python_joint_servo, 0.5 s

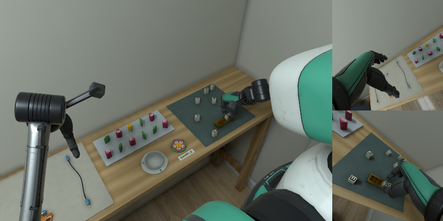R joints 76 74 -102 119 34 -51 73, 448 -273 37, -1 1 -100, 100 -6 -1, 4, tips 15 32 124, 16 58 126, 7 45 62, -10 43 56, -22 42 51. L joints 44 54 -15 118 54 -98 31, 482 291 289, 0 0 -100, -100 0 0, 96, tips 15 12 123, 21 -106 124, 4 -106 125, -12 -107 122, -28 -104 102. Torso joints 329. Base. Camera 20 293 763, 59 -38 -71, -57 -82 -4
right.servo_j([1.332, 1.289, -1.779, 2.079, 0.595, -0.886, 1.268])
right.gripper.move(0.004)
right.move_thumb(0.015, 0.032, 0.124)
right.move_index(0.016, 0.058, 0.126)
right.move_middle(0.007, 0.045, 0.062)
right.move_ring(-0.010, 0.043, 0.056)
right.move_little(-0.022, 0.042, 0.051)
left.servo_j([0.764, 0.943, -0.261, 2.052, 0.938, -1.718, 0.541])
left.gripper.move(0.096)
left.move_thumb(0.015, 0.012, 0.123)
left.move_index(0.021, -0.106, 0.124)
left.move_middle(0.004, -0.106, 0.125)
left.move_ring(-0.012, -0.107, 0.122)
left.move_little(-0.028, -0.104, 0.102)
torso.move(0.329)
base.move(0.000, 0.000, 0.000)

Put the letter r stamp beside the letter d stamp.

right.servo_j([1.488, 1.275, -1.945, 2.083, 0.599, -0.875, 1.306])
right.gripper.move(0.007)
right.move_thumb(0.015, 0.030, 0.124)
right.move_index(0.016, 0.060, 0.126)
right.move_middle(0.007, 0.045, 0.063)
right.move_little(-0.022, 0.042, 0.050)
